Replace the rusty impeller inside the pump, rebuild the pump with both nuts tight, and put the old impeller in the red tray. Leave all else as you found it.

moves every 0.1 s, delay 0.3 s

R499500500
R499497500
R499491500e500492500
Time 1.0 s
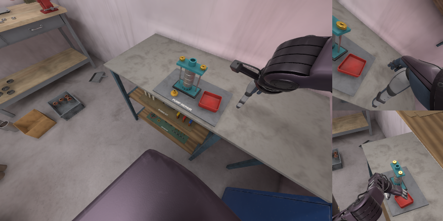C557 R570571313500600500571500571081t513490603i518589604m503590605r489590602l476588586e587499243 E545558

R499483500e500483501
R498477500e500477501
R498473500e499475499
R498472500e499475498
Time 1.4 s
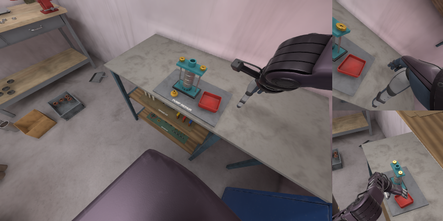C557 R571570313500600500571500571081t513490603i518589604m503590605r489590602l476588586e587500243 E545558

R499476500e500477499
R499478501e500478500
R499479501e500479501
R498478500e500479500
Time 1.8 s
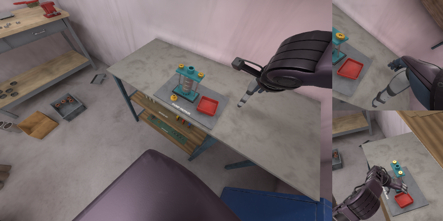C557 R570569313500600500570500571081t513490603i518589604m503590605r489590602l476588586e587499243 E545558

R498479500e500479500
R499483500e500481502
R499490500e501486503
hold
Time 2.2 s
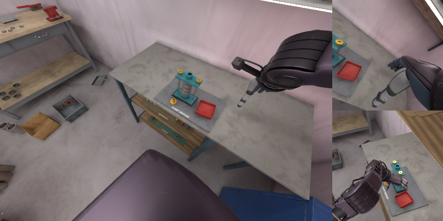C557 R570569313500600500571500571081t513490603i518589604m503590605r489590602l476588586e587499243 E545558

hold
hold
hold
hold
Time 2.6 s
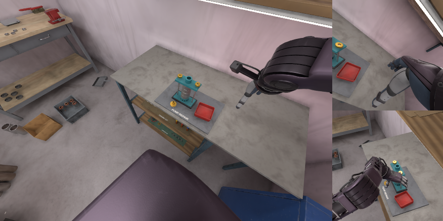C557 R570571313500600500571500571081t513490603i518589604m503590605r489590602l476588586e587499243 E545558

B500502500
B500509500
B501518499
B501529498
B501538498
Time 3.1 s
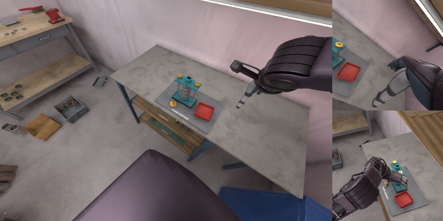C557 R570571313500600500571500571081t513490603i518589604m503590605r489590602l476588586e587499243 E545558

B501547498
B502554497
B502560496
B502564496
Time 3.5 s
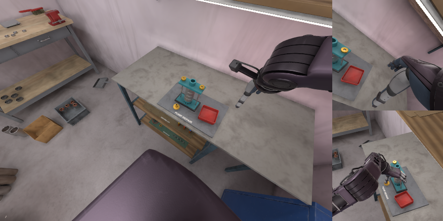C557 R570571313500600500571500571081t513490603i518589604m503590605r489590602l476588586e586499245 E545558

B502568496
B502571496
B502571496
B502571497
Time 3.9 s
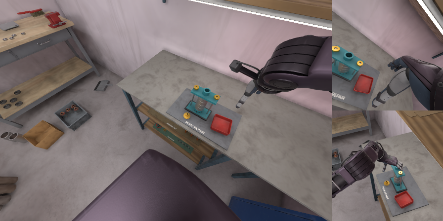C557 R570571313500600500571500571081t513490603i518589604m503590605r489590602l476588586e587499244 E545558

B502568497
B502565496
B502560496
B502553497
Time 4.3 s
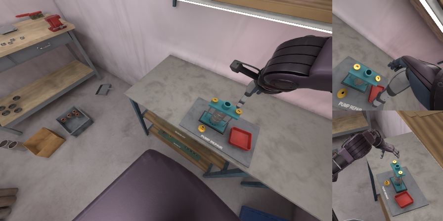C557 R570571313500600500571500571081t513490603i518589604m503590605r489590602l476588586e587499243 E545558

B502546498
B501538498
B501529498
B500519499
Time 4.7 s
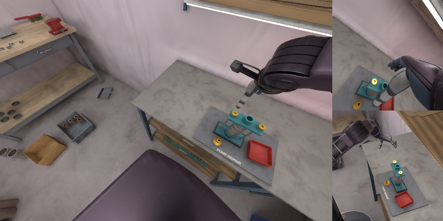C557 R571571313500600500571500571081t513490603i518589604m503590605r489590602l476588586e588499243 E545558

hold
hold
hold
hold
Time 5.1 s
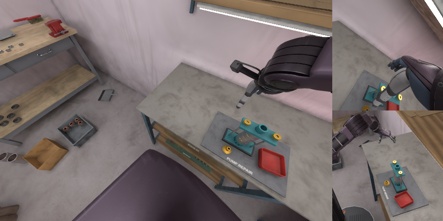C557 R571571313500600500571500571081t513490603i518589604m503590605r489590602l476588586e588499243 E545558

hold
hold
hold
Rr500496501
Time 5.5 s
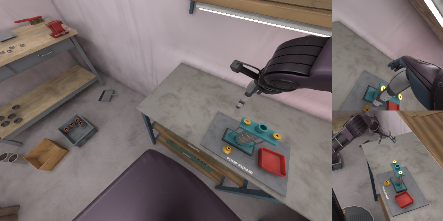C557 R570571313500600500571500571081t513490603i518589604m503590605r489590602l476588586e587499244 E545558

Ri501500500m501500500r500476499l501487505
Ri502500500r501450481l504461502
Rm502500500r502451459l506447481
Rr502472457l505462461
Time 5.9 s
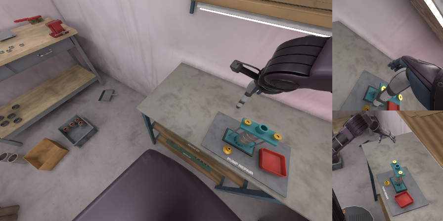C557 R570571313500600500571500571081t513490603i518589604m503590605r489589602l476588586e587499243 E545558

Rl502485465
Rl500500482
Rr500501497l501500496
R500500499500502500500t500509501i500488501m500491500l500500498
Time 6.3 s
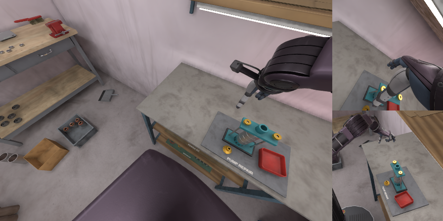C557 R570571313500600500571500571081t513490603i520589604m505590605r491533566l482533569e587499243 E545558

R504502497500507500500t500512501i500485501m500488500
R511505493500515500500t500514501i500487500m500488500
R520509488500527499500t500512500i500489500m500488500
R528512484500537499500t500512500i500488500m500488500e496501508
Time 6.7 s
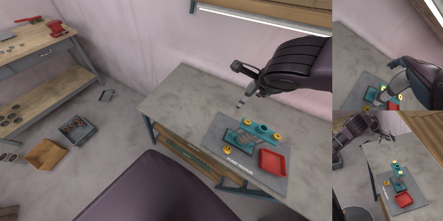C557 R571571313500600500571500570081t513492604i520585605m505587605r491534556l482532551e587499243 E545558

R533514482500543500500t500512500i500493500m500488500e494500510
R535514480500546500500t500504500i500495500m500495500e490498512
R536514479499547499500t500503500i500497500m500495500e493502512
R536514479499547499500i500498500m500498500e494505514
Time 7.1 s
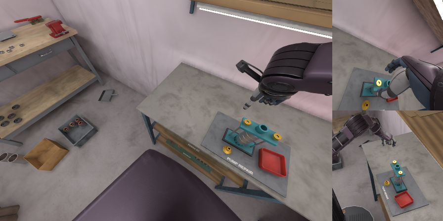C557 R579574308500600500591500541048t513508605i520568606m505571605r491534556l482533550e586499245 E545558

R537516479500547500500t501514497i500493499m500492498r500500498l501500498e499510513
R537517479500543499500t500503499i500498499m500498499r501500500l501500500e507515509
R535521479500533499500t500499500i500501500m500501500e514520504
R530521482500522500500m500503501r500500501e515518500
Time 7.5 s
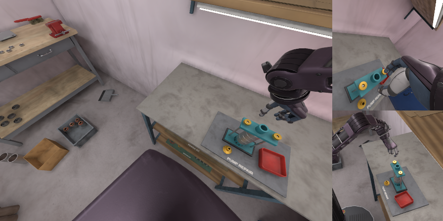C557 R594580300500600500597500475036t513514605i520562605m505563605r491534556l482533550e584500250 E545558

R520516487
R510509493500503499500
R502504497
R499501500
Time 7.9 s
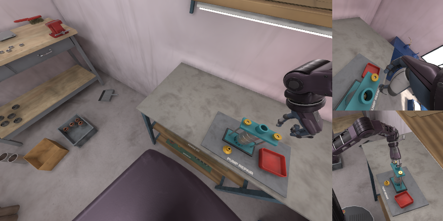C557 R609589291500600500573500432032t513517604i520561605m505562605r492534555l482532550e588507251 E545558

hold
hold
hold
hold
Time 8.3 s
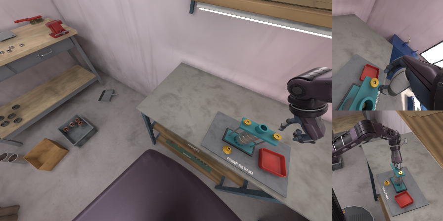C557 R612592289500600500571500430033t513517604i520562605m505562605r492534556l482533550e590509251 E545558

hold
R497498500
hold
R497499500
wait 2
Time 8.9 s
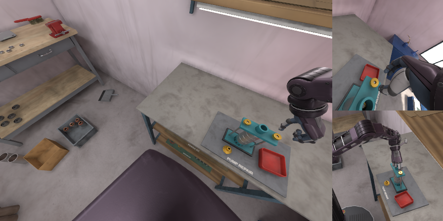C557 R612591289501600500571500430033t513517604i520562605m505562605r492534556l482533550e590509251 E545558

hold
E487498
E460495
E425491
E393487
E371484
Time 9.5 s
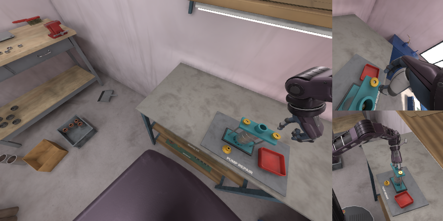C557 R611591292501600500573500431033t513517604i520562605m505562605r492534556l482533550e589509253 E544558

E364483
E372485
E396488
E432492
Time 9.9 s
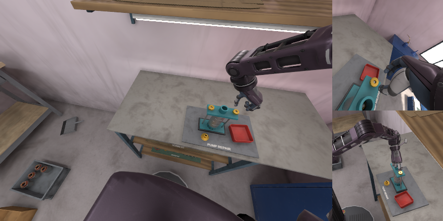C554 R578592331500600500595500468033t513517604i520562605m505562605r492534556l482533550e575509286 E519555

hold
hold
hold
hold
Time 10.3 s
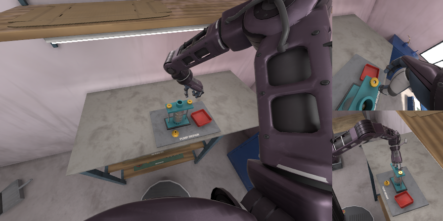C551 R532593352500600501599500510033t513517604i520562605m505562605r492534556l482533550e548510310 E495552

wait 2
R500503501499500500500
R501509502
R501520504500499500500
R502528505500499500500
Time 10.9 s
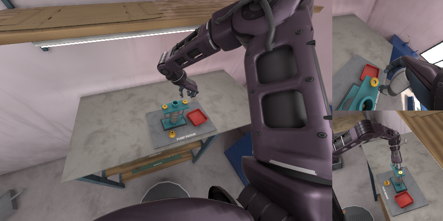C551 R529593352500600501599500513033t513517604i520562605m505562605r492534556l482533550e545510311 E493552

R501525503
R500516500
R499507499
R499503498
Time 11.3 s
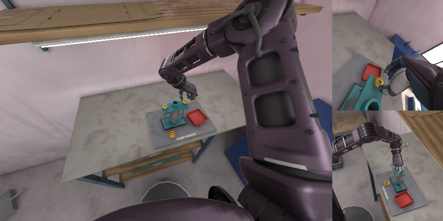C551 R530601354500600499599500514033t513517604i520562605m505562605r492534556l482533550e545516314 E493552

hold
Rt500501500
hold
Rt499502500
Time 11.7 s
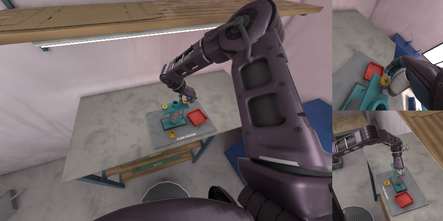C551 R530605355500600499599500514034t513516604i520562605m505562605r492534556l482533550e545519316 E493552

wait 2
Rt500501500i500495500m500495500
R499499499t501500500
R498499498500499500500t501500500i500495500m500495500
Rt501500500i500495500m500495500
R498499499500499500500t499500500i500495500m500495500
R498499499t499500500i500495500m500495500
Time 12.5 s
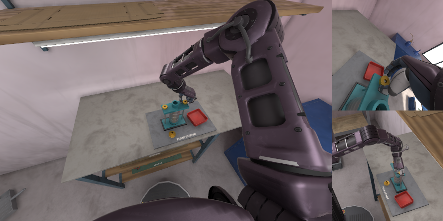C551 R530605355500600499599500514030t513516604i520558605m505559605r492534556l482533550e544519316 E493552

R498499498500499500500i500495500m500495500
R498499498500495500500i500495500m500500499
R498500499500478500500t500504500i500499500m500498499
R497500499500459500500t501510498i499497498m500496498r500500499l500500498e521490494
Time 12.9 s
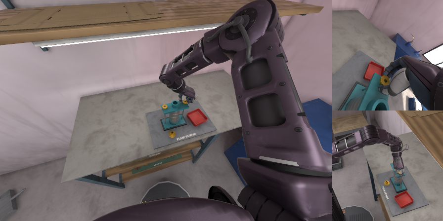C551 R530605355500600499599500515025t513516604i520552605m505553605r492534556l482533550e544519316 E493552

R498500497500449500500t501515497i499494497m499493498r500500497e540497494
R499499497500446501500t500515497i499492497m499492497l501500498e559510494
R499500498500446501500t499513497i498491497r500500498l501500498e570525492
R499500498500446501500r500500498l501500498e573536487
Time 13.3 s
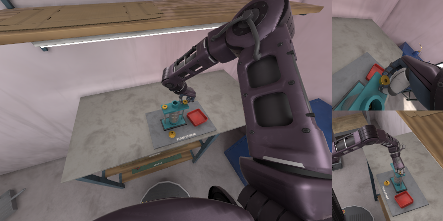C551 R529605355500600499590500544022t513518604i520551606m505552605r492534555l482533550e548516314 E493552

R499499498500447501500t498512497r500500498l500500498e569541481
R500499497500446501500r500500498l500500498e561542476
R501500497501446500500e545529476
R502500497500447500500t497512497r500500498l500500498
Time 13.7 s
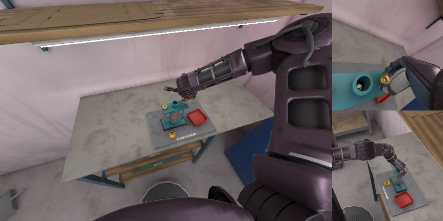C551 R529605354500600499533501594020t514520604i520552605m504552605r492534552l483533547e574524311 E493552

R502500498500454500500
R502500498500462501500
R502500499500466501500t497511497r500501498l500501499e505507497
R502500500499466500500e507525499
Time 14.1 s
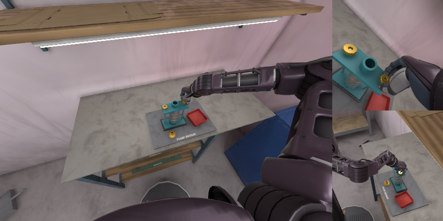C551 R528605354501600499458501591020t514520604i520553606m504552605r492534550l482533545e593535302 E493552

R503500500499463500500e506537501
R503500499499464501500
R502500499499477502500t496510497i499488496m500491496r499501499l500501499
R501500499500491501500
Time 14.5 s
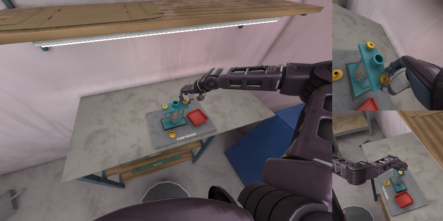C551 R529605354501600500418501557020t514520604i520553606m504552605r492534548l482533544e595538301 E493552

hold
hold
R502500500499501500500t498507498i498492497m500493497r500501500
R502500500499504500500t500503499i499497499m500498499r500501500
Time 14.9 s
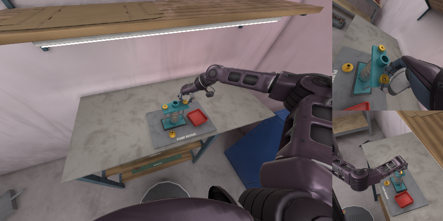C551 R529605354500600500403500525019t513521604i521553606m504553605r491535547l482534543e595547302 E493552

R503500500499517499500t500499500i500501500m500501500r500499500e503488496
R503500500499531499500t500497500i500503500m500503500r500499500
R501500499499538499500t500495501i500504500m500504500
R500500498499538500500t500497500e498477498
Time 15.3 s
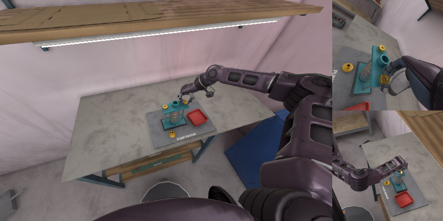C551 R529605354500600500404500527020t512520604i521553606m505553605r491536547l482535543e595546302 E493552

R499500499500537500500t500501500
R498500499500539500500t500502500
R499500500500546500500
R499499501501551500500i500502500m500503500r500500501l500500501
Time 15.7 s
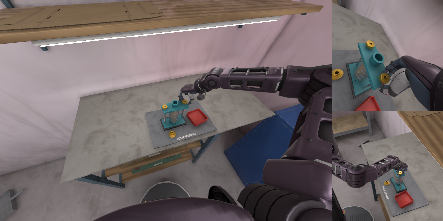C551 R529605354501600499426501568029t512517604i521559606m505558606r491535547l482535543e595537301 E493552

R499498501501554499500e473499521
R498499500500555499500t500499500i499502499r500500503e461488525
R497500499500555499500l501499504e450474525
R498500499500555499500r500499505l500499503e441466521
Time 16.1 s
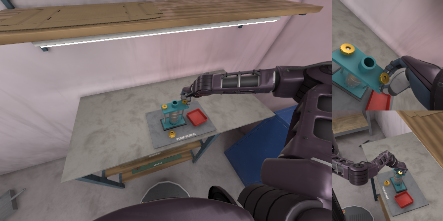C551 R529605354500600499480501598028t512519604i521559606m505559606r491535547l482535543e591538304 E493552

R500499499500555499500e437465515
R501499499500555499500t501500500r500499504l501499503e436469509
R500498499500555498500r500500502e437477505
R499498499500549499500r500500502e451490503
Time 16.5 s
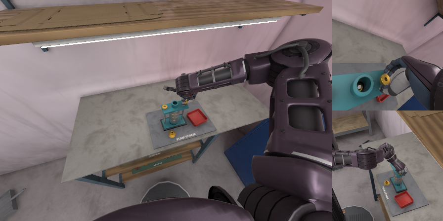C551 R529606354499600499555501583031t512518604i520561605m505561606r491535551l482534546e572530314 E493552

R498498500500529500500l500500501
R499499500500510500500l500500501
hold
hold
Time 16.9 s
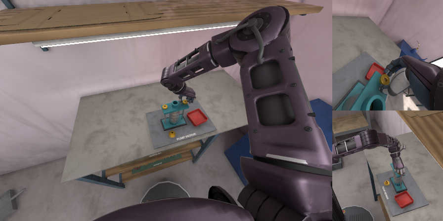C551 R530605354500600499597500523031t513518604i520561605m505561606r492534555l482533549e549521316 E493552

Rt500504500i500496500m501494499
hold
R499499499500499500500t500501501m500495500
Rt500498500i500496500m500495500
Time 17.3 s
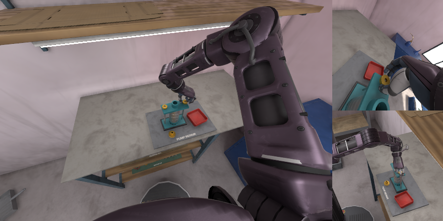C551 R529605354500600499599500514031t513518604i520561605m505561606r492534555l482533550e547521317 E493552

Rm500501500
R499499498500496500500i500496501m500501500
R499499499500478500500i500496500
R499499499501458500500i500495500e516484492
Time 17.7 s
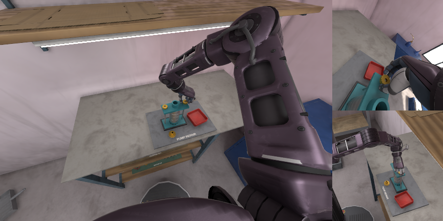C551 R529605354500600499599500515025t513518605i520557605m505555605r492534555l482533550e547521316 E493552

R499499498500448500500i500494500e532489491
R499499497499446501500i500495500e550505492
R499500498499446501500t500506499i499497498m500497499e566522491
R498500498500446501500t500512498i498494497m500494498r500500498l500501498e570533487
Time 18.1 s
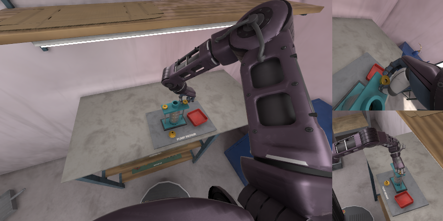C551 R530605355500600500590500544024t513517604i520552605m505556605r492534556l482533550e551518315 E493552

R498500498501447501500t501516496i497491496m500493497l501500498e567540481
R499499498501447501500t501514497i498490497r500500497l501500498e559539476
R499499498500446501500i498488496m500494498l501500498e548533475
R500500498500447500500r500500498l500500498
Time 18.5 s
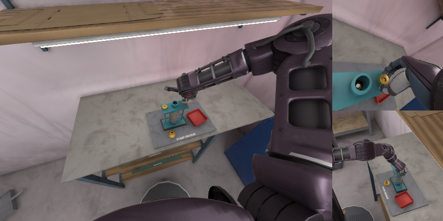C551 R529605354500600498533501594022t513519604i521553606m505554605r492534555l482533549e574524311 E493552

R500500498500453501500r500500498l500500498
R500500498500461501500t500512497r500500498l500500498
R500500499500465501500e505508497
R501500499499465500500r500500498l500501498e506525499
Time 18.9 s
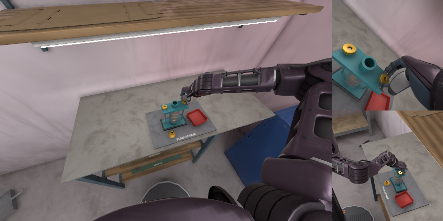C551 R529605354501600499458501591020t513521604i520554606m506553605r492534552l483533546e593536302 E493552

R501500499499463500500e504536502
R501500498499465501500
R501499498499478502500r500501498l500501499
hold
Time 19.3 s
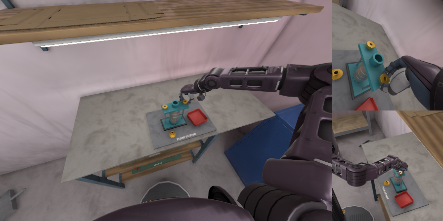C551 R529605355501600500417501556020t513521604i520554606m506553605r492534550l482533544e596539301 E493552

hold
Rt500511497
Rt500505499i499494499m500497499
R501500499499503500500t500499500i500501500m500501500
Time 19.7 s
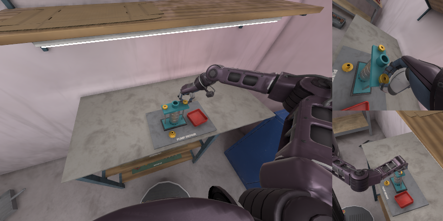C551 R529605354500600500403500525020t513521604i520554606m506553605r492534548l482535543e595547302 E493552

R501500499499517499500t500498500i500502500m500502500e503491497
R501500499499531499500t500495500i500504500m500504500
R500500498499538500500t500496500
R499500498500539500500t500499500i499502499
R498499499500539500500
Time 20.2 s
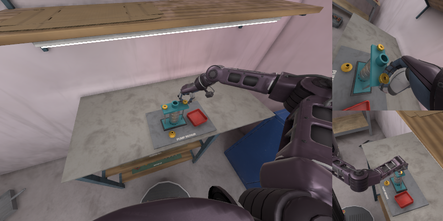C551 R529606354500600500406500534024t513520604i521557606m506556605r492534547l482535543e595546302 E493552

R498499500500542500500
R499500500500548499500i500503500m500502500r500500501l500500501
R499499500501553499500i500502500r500500503l500499503
R498499500501555500500i500501500r500499503e471495522
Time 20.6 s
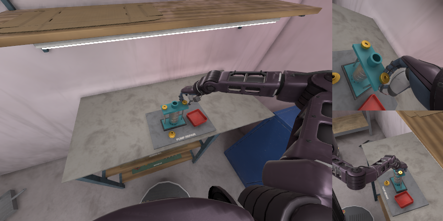C551 R529606354500600499437501578029t513518604i520560606m506559605r492534547l482535543e596542300 E493552

R498499500501555500500r500499505l500499504e458480526
R498499500500555499500i500499500e446466526
R499499500500555498500r500500503l500500503e437458522
R500499500500555498500r500500502l501499503e435461515
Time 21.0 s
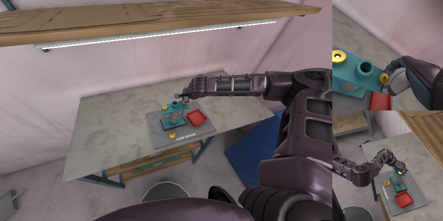C551 R529606354499600499504501600031t513518604i520562606m506561605r492534550l482534545e589542307 E493552

R500498499500555499500l500500501e437469509
R500498499500555499500l500500501e442479505
R499498499500545499500e455489503
R498498500500525500500
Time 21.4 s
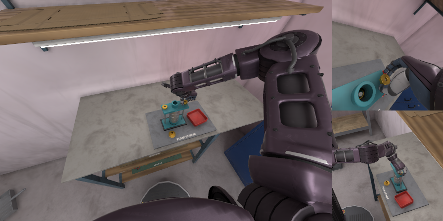C551 R529606354500600499573501568031t513518604i520561606m506561605r492533554l482533549e565527315 E493552

hold
hold
hold
hold
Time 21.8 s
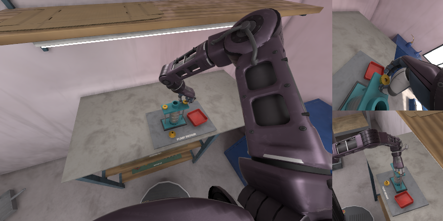C551 R529605354500600500599500514031t513518604i520561606m506561605r492533555l482533550e548522317 E493552

Rt500504501i500494500m499495500
R499499498500499499500
Rt499504500i500494500m500495500
R500499499500499500500t499500500i500494500m500495500
